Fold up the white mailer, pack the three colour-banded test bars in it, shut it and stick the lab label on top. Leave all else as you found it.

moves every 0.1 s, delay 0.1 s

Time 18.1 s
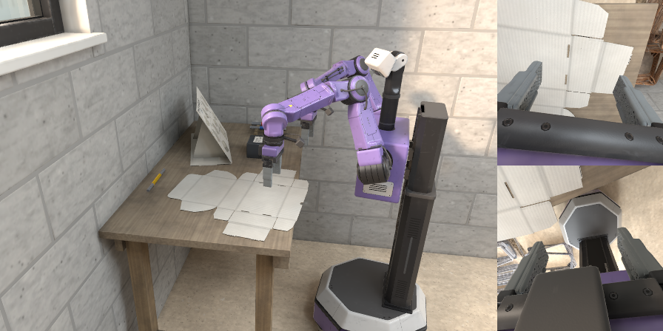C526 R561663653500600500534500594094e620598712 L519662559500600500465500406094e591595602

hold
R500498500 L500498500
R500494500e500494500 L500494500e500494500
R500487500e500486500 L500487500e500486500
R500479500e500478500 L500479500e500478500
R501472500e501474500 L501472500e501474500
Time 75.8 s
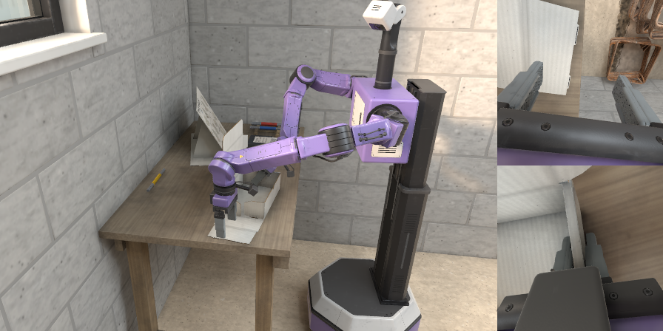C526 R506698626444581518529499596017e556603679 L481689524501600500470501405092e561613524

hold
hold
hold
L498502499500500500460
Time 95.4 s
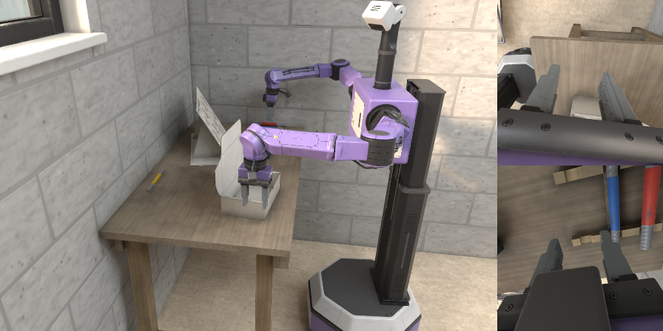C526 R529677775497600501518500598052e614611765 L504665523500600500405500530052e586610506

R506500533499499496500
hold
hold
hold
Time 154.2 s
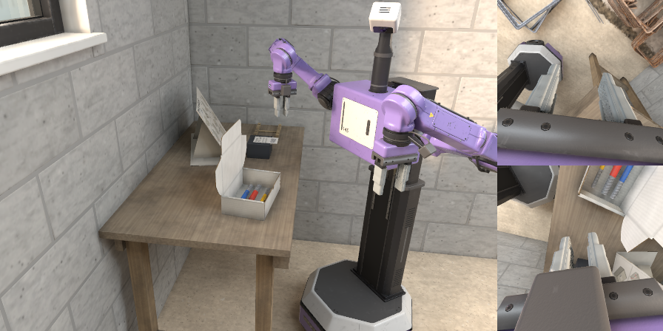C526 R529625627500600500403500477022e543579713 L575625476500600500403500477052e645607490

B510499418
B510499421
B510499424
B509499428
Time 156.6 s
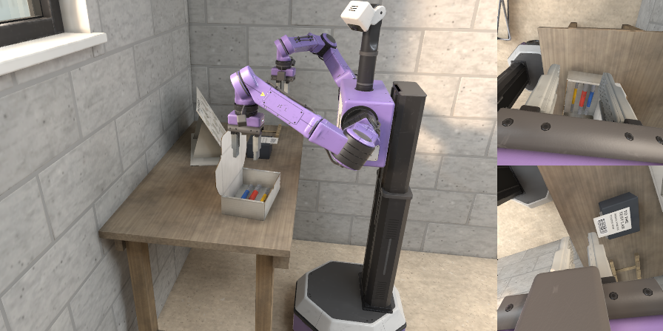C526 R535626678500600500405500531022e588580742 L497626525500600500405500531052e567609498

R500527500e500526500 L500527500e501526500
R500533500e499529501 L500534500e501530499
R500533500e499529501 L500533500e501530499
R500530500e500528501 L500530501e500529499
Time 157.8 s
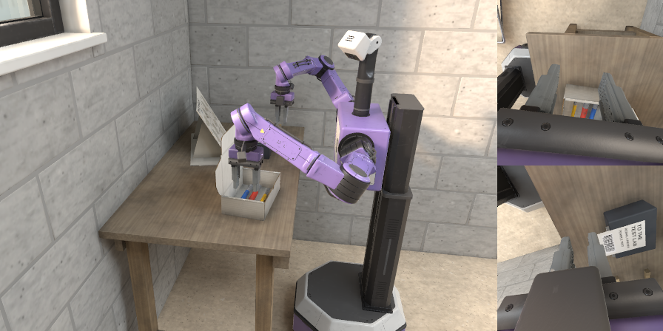C526 R535653678500600500405500531022e588607743 L497653524500600500405500531052e568636498

R500525500e500526500 L500525500e500526500
R500522500e501524499 L500522500e499524501
R500515500e501519499 L500515500e499518501
hold
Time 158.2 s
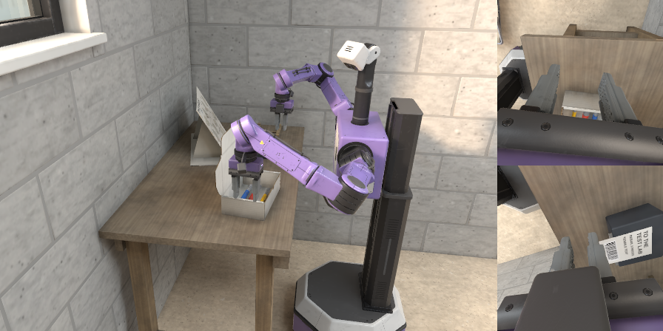C526 R535661678500600500405500531022e588615742 L497661524500600500405500531052e567644498

hold
R501501500
hold
hold
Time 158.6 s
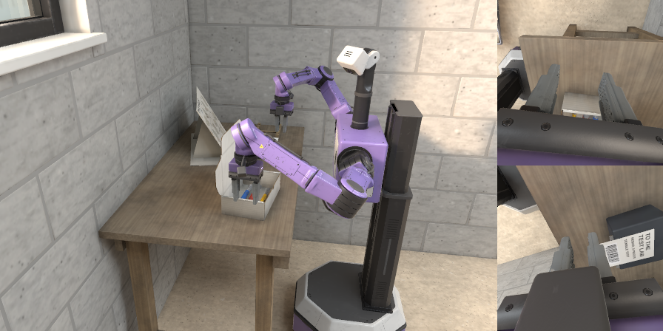C526 R535662678500600500405500531022e588616742 L497662524500600500405500531052e567645498

hold
R486497481490500503522 L505484516501500502508
R473494462481499506500 L509468532501500503500
R461491449473499508500 L512454545501499505500
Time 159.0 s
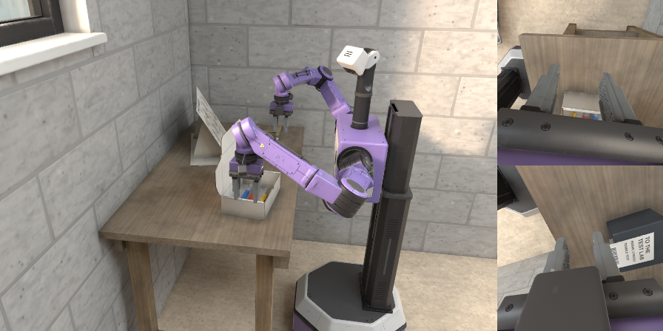C526 R532661673497600492405500531044e586617742 L498658528498600500405498531060e567643499

R456490446470499509500e474517497 L513451549501499505500
R451489449469499510500e473522498 L513450549502499505500
R447488453468499510500 L513450549502500504500
R442486462468499510500 L511450549502500504500
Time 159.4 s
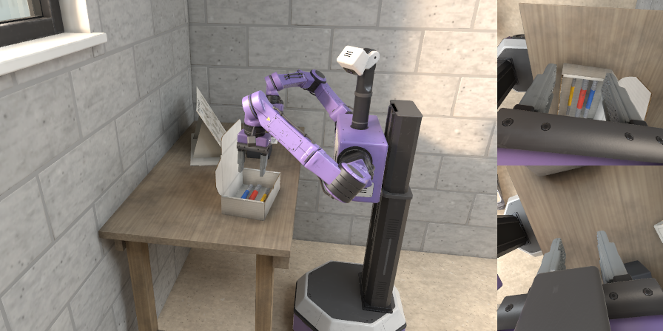C526 R517658655488591460404501529044e577623740 L502642545492600502405492530060e565631503

R442486471470499510500 L507452551502499505500
R456490483478500508500 L495460554502499505500
L481469555503499506500
L467479555503500505500e468478537
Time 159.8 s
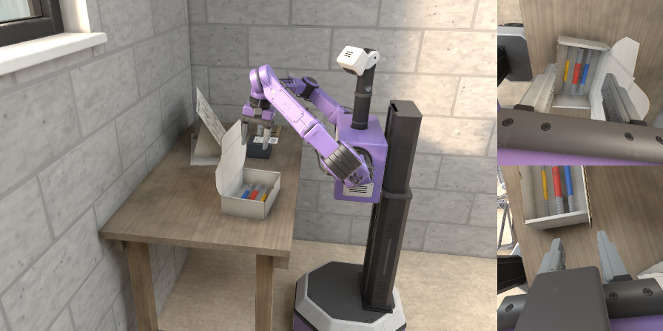C526 R501655648482576437404500528044e571629740 L502627562487599503405486529060e561618513

L458488553503500505500e463485539
R499500500 L457501547502500505500e464494534
L461513539e469502526
L471525525501499503500
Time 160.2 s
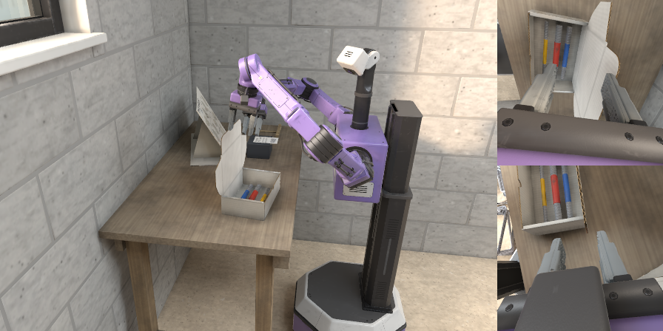C526 R501655648481574436404500528044e571630740 L489625578482598505406481528060e550614525

L481531513
L490525504501500502500
L496515500
hold
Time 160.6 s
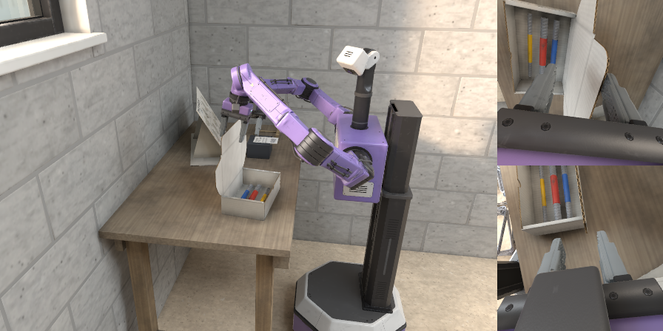C526 R501655648481574436404500529044e571630740 L484634582480598506406479528060e546618525

hold
hold
hold
hold
L495500500500500500460
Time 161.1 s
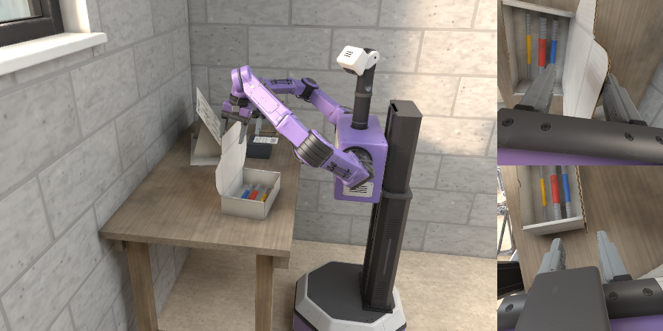C526 R501655648481574436404500529044e571630740 L484634582480598506406479528060e546618524

L491500501500500500460
L491500501500500500460
L495501501500500501476
L499502499503500509500
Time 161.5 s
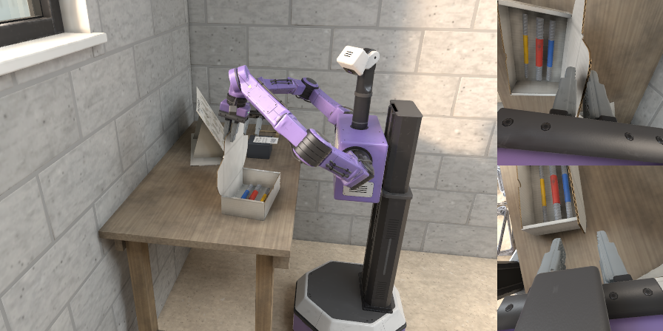C526 R501655648481574436404500529044e571630740 L481634582480598506406479528002e545618526

L502503499506499519500
L504506498509499529500
L505508497511499536500e525545451
L505511497512499540500
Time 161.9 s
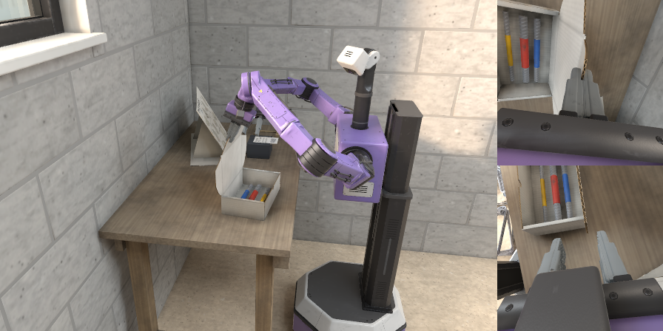C526 R501654648481574436404500528044e571630740 L483635582455588513415453525002e550626514

L506513497512499541500
L507514497512500540500
L508514497511500537500
L506511498508500526500
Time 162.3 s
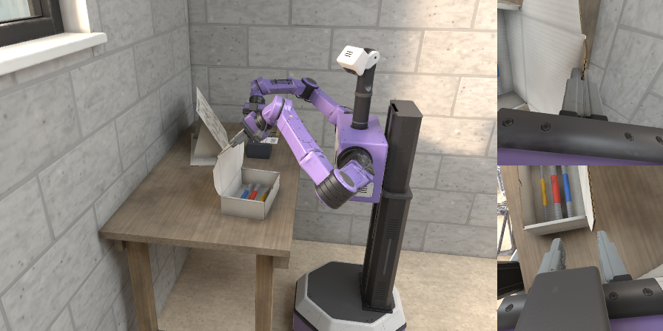C526 R501655648481574436404500529044e571630740 L485639581420555523448416515002e564644500

hold
L501503500
hold
hold
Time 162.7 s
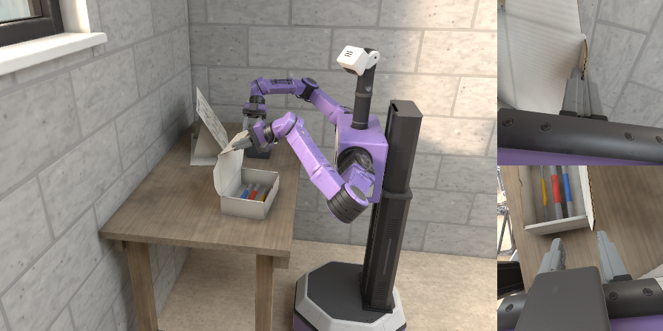C526 R501655648481574436404500529044e571630740 L486640580414544525458410512002e568648498

hold
L505513499500501499540
L510524497499501495540
L514529496497500487540
L513523496494500479512
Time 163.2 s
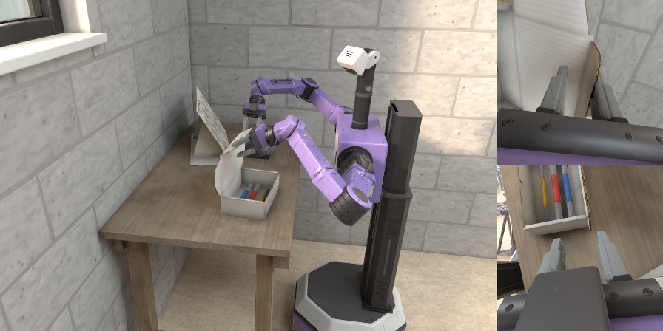C526 R501654648481574436404500528044e571630740 L489645580416548525454412514043e570650497

L510520497492500473500
L507519498491500470500
L503520499491500470500
R499500500 L499519500492500472500
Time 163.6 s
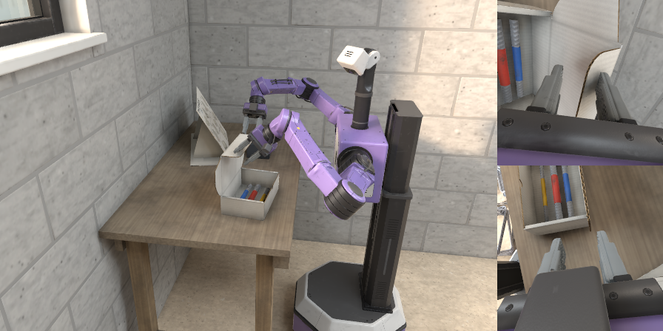C526 R501655648481574436404500529044e571630740 L492651579434573519430431520044e564644500

L494517501493500476500
L490515503494500480500
L487513504495500484500
L485512504496500488500e479492515
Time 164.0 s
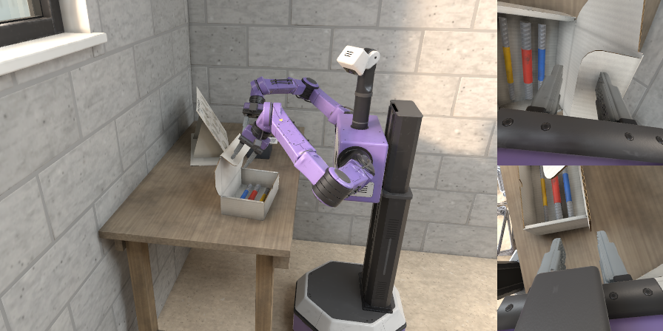C526 R501654648481574436404500529044e571630740 L489655579453587514416451525044e556638506

L488509503498500492500
L495506500
L515501486
L533496470500500498500
